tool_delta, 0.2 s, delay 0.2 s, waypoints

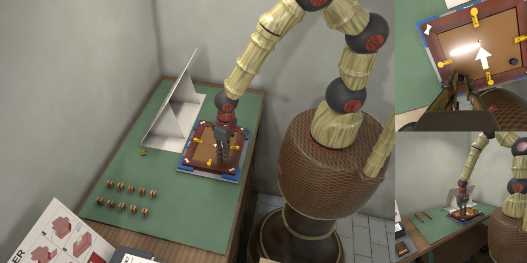R 78 961 862, 1 100 0, 52 0 85, 15. Base. Camera 1035, -2 69 72, 100 3 0

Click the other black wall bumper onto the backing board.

R500500506500501499485 B500500500
